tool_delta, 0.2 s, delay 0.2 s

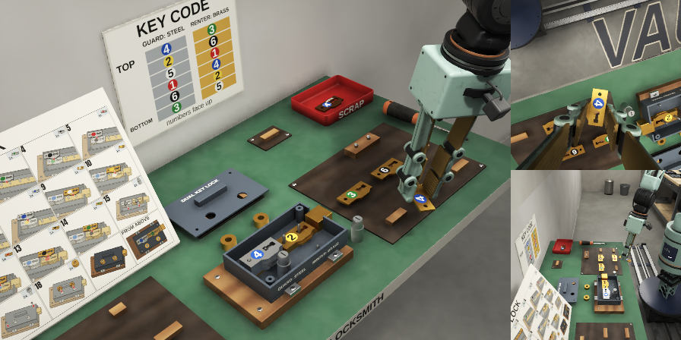R 223 644 818, -20 98 8, -93 -17 -31, 33. Base. Camera 750, -5 59 81, 100 8 0

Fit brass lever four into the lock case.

R493539506505500524485 B500500500
